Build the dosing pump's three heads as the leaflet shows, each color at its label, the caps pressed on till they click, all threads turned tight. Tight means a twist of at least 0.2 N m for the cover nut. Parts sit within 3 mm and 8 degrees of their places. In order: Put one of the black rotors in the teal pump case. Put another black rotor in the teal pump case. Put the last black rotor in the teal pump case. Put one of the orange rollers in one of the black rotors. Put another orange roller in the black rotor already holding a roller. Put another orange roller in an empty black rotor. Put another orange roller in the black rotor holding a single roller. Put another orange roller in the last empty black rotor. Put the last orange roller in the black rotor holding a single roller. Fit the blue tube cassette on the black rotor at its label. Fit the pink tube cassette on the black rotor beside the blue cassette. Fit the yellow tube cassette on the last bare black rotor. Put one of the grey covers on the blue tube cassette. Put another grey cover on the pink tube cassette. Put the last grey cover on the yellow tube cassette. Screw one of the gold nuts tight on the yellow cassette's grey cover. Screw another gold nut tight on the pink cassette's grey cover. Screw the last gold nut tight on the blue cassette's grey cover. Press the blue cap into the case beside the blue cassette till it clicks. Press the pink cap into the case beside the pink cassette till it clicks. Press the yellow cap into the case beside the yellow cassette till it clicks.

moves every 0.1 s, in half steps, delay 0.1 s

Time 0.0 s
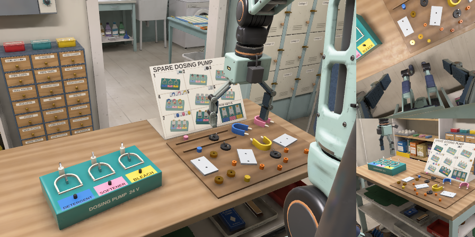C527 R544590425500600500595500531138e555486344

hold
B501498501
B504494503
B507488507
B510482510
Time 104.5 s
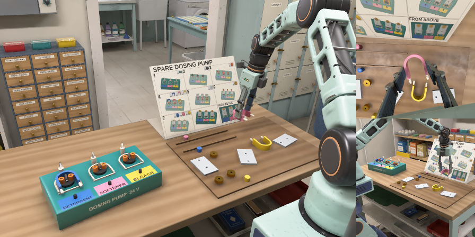C527 R565628517490599510569499572057e582515432

R390486419498504499500
R390486420497504501500
R390486420497506501500
R388486418
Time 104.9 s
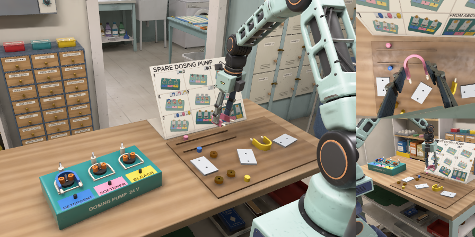C527 R541624499490599510572500570057e571506421

R388486418500504500500
R388486418500506500500
R390486420500506500500
R388486420497504501500
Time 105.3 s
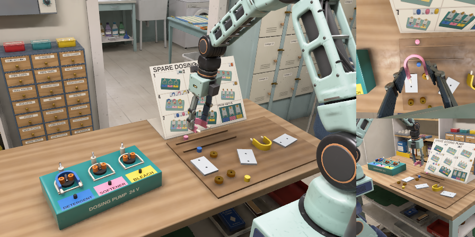C527 R516621481491599511574499567057e560502411

R388488418497504501500
R390488420500506500500
R390486420500506500500
R390486420499504502500
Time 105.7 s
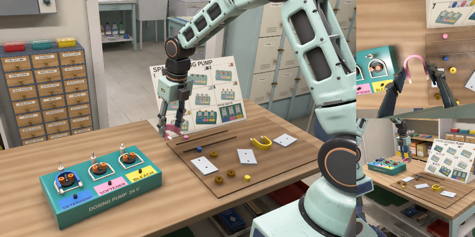C527 R492619464492599511577499564057e549502403

R388486420499504502500
R388488418500504500500
R388490418500504500500
R390496421499504502500
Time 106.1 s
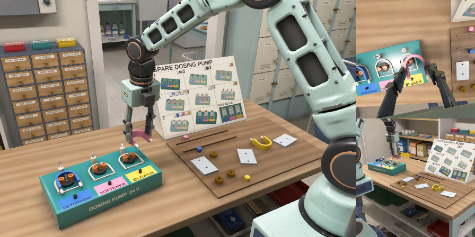C527 R468616446492599511579499561057e538506396

R405516432
R422536444499502502500
R452544467
R478542484499502502500
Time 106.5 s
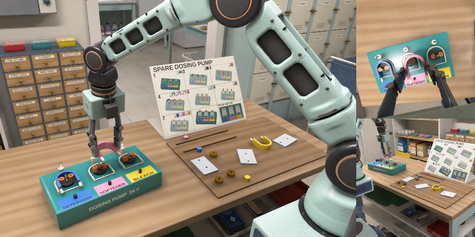C527 R448620432493599511581499559057e526514392

R495526496
hold
hold
R501508504
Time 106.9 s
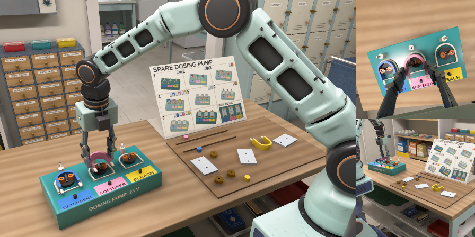C527 R447625430492599511581500558057e525515393

R498518506
R499520504
R500518500
R502518501
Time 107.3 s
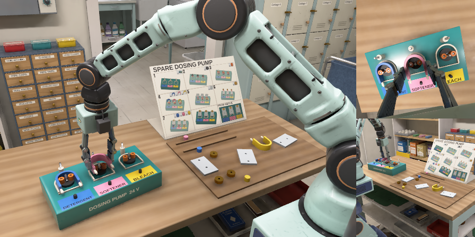C527 R447628431492599511581500558057e524517394

R500518500
R500510500
hold
hold
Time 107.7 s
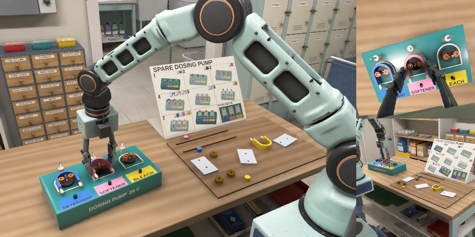C527 R447631431492599511581500558057e523518394

R502504501
R502508501
R502510501
R499510502
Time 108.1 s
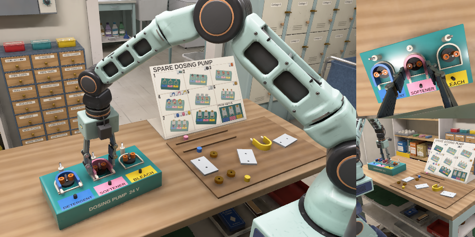C527 R447632431492599511581500558057e523519394

R499508502
hold
hold
R500502500501500498513
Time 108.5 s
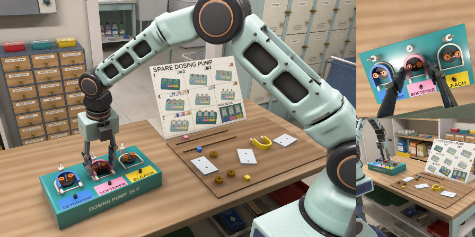C527 R447633431492599511581500559057e522519394

hold
hold
hold
hold
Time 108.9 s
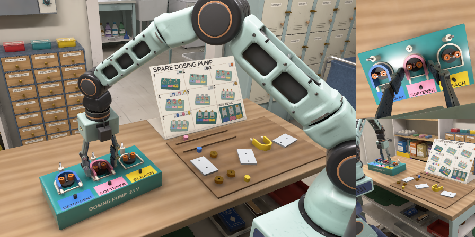C527 R447633431492599512581499559070e522519394

hold
R502470501500504500500
R509440503500510500506
R540424518498528499500
R576432536498546499500
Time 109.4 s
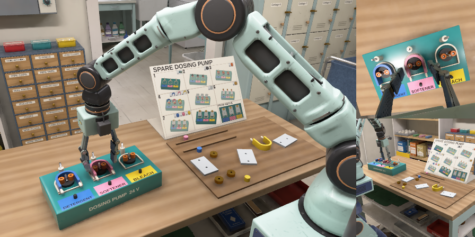C527 R449625432493599512585500553074e527513392

R604458550498558499500
R619488555496566499500
R624508559496574499500
R624512559496578499500
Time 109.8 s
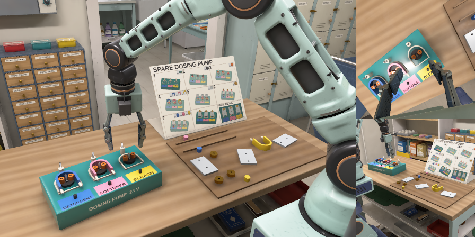C527 R472618443498599512599501510076e537504392

R624512557496580499500
R622512556496584499500
R624512559496588499500
R622514556496588501500
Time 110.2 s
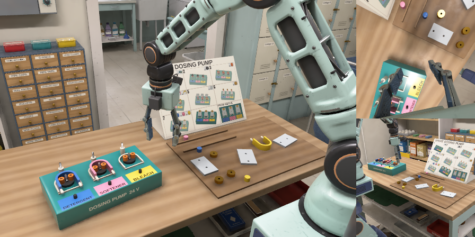C527 R499620456504600508586501450076e543502395

R622514556497590501500
R621512556499590502500
R620512557499590502500
R624512559499590502500
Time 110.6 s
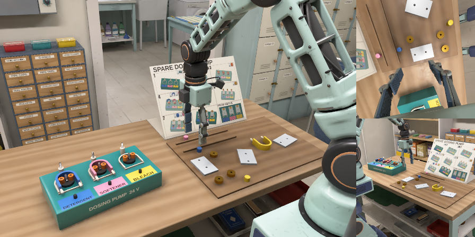C527 R525623468506600503535500406076e547502401

R622514558499588502500
R620512557501586503500
R624512559501584503500
R622512556501580503500
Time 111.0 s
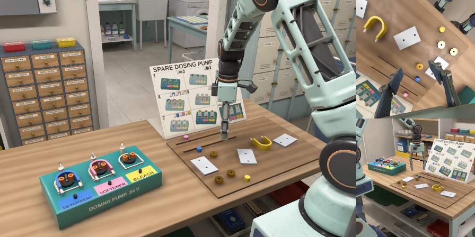C527 R552626481503600499469500405076e552506412

R622516558504576501500
R616520556504570501500
R605530550504566501500
R586538540502558501500
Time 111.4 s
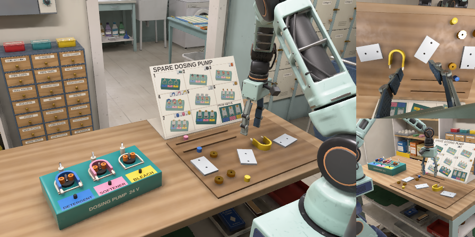C527 R578630494501600499422500437076e558514425

R555542525503542499500
R527538513503528499500
R507524504
hold
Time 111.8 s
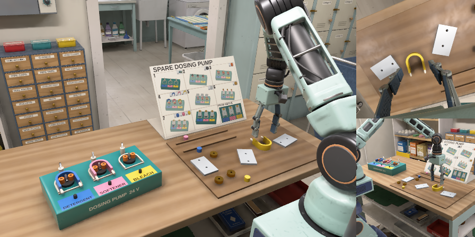C527 R589638498500600499407500462076e560521431

R500500500502500501500
hold
hold
R496518501
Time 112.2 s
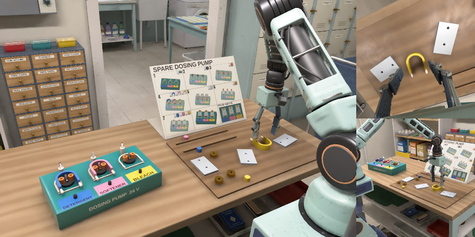C527 R589639498500600500407500462076e560520431

R494536500
R496540501
R500528500
R500514500
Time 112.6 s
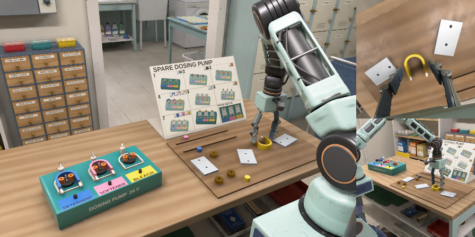C527 R588645499500600500407500462076e560524434

hold
hold
R500500500501498498471
hold
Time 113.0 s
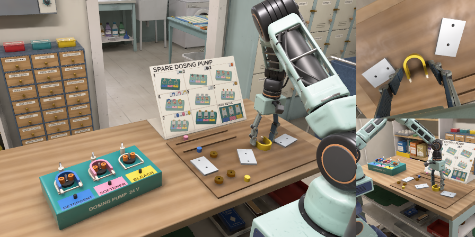C527 R588647499500600500408500462076e559524434

R500500500500500500500
hold
hold
hold
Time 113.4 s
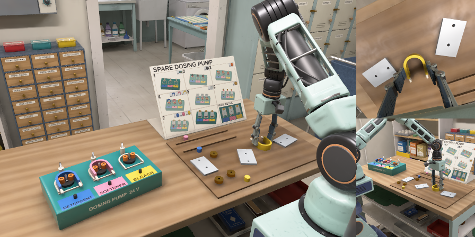C527 R588647499500600500408500462057e559524434

hold
hold
R498472499500498500500
R491444497500492500500
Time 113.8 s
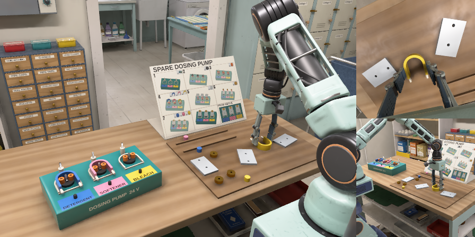C527 R588645499500600500408500461057e559523433

R460428482500472500500
R427432467498450499500
R400446458498434499500
R386464451498426499500
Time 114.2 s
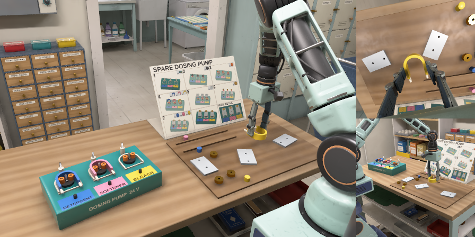C527 R574630492500600501426501433057e556512421

R382478450498418499500
R380480449498412499500
R382482450497408501500
R384482450499406502500
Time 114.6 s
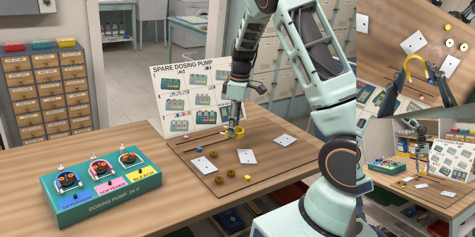C527 R548626481501600500482501402057e552505410

R384482450499404502500
R384480450499402502500
R382482450498400499500
R384482450498400499500
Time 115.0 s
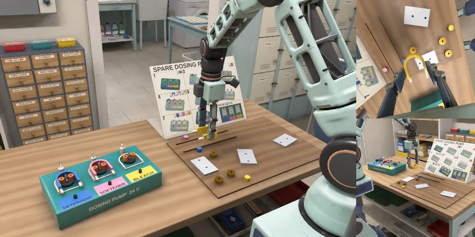C527 R523622470501600501553500415057e550502403

R382482450499400502500
R381480451499402502500
R382482450499406502500
R384484450497410501500
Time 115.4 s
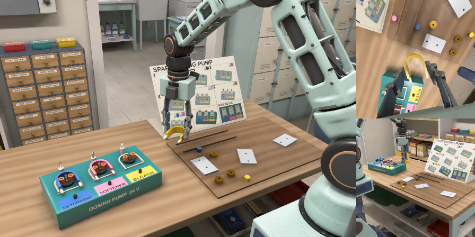C527 R497618459501600501597500474057e545503400

R384486450500412500500
R386496451500418500500
R400516458499426502500
R422534467499434502500
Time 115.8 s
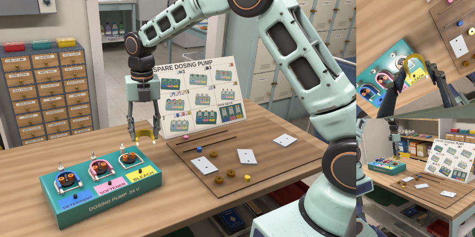C527 R473617449501600500594499535057e536510401

R454542480499452502500
R480540491499470502500
R496522499499486502500
hold
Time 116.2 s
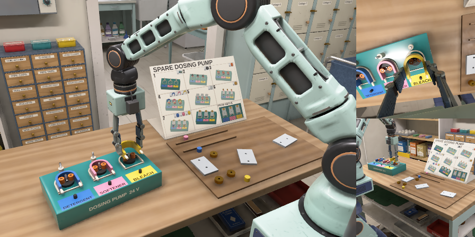C527 R466625446501600500581499559057e532515404

hold
R500500500
R500502500
R502506501
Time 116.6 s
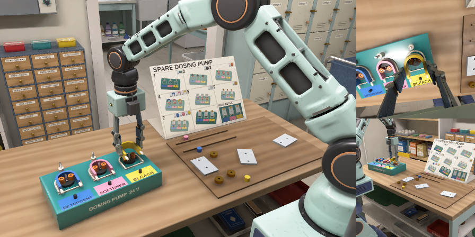C527 R466625446501600500581499558057e532515404

R504512501
R504516501
R502518501
R500518500
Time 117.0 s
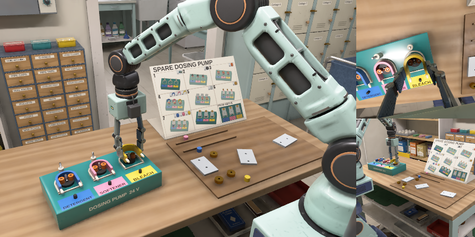C527 R467628446501600500581499558057e532516404

R500518500
R500512500
hold
hold
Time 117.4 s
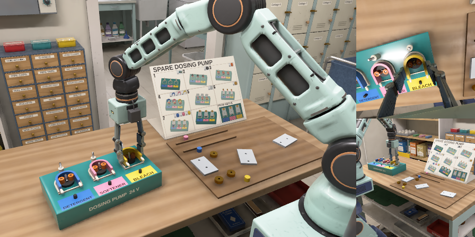C527 R467631446501600500581499558057e531517405

hold
R500504500
R499510502
R499514502
R500512500
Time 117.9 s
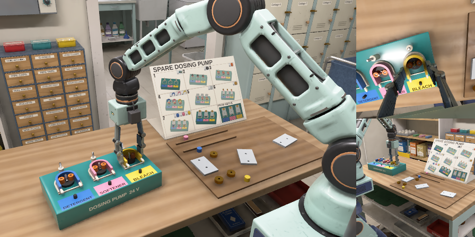C527 R467632446501600500581499558057e530518405

R500508500
hold
hold
R500502500500500500513
hold
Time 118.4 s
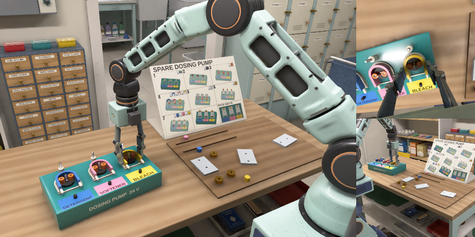C527 R467633446500600500581500558057e530518405

hold
hold
hold
hold
R502470501
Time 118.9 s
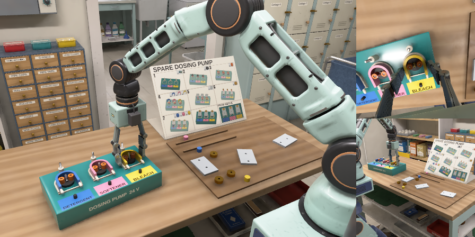C527 R467633446500600500581500558070e530518405

R510438501500500500506
R544424508500502500500
R583436517500504500500
R612466525500504500500
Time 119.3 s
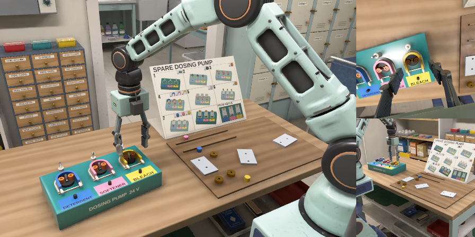C527 R473621448500600501582499558076e539508402

R628500528498504499500
R630522529498506499500
R631528530498506499500
R630534527501506498500
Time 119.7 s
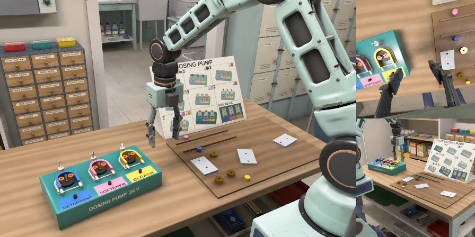C527 R501622454499600500584500554076e553500403

R622544526501506498500
R598558523501506498500
R573568516
R542564508498502499500
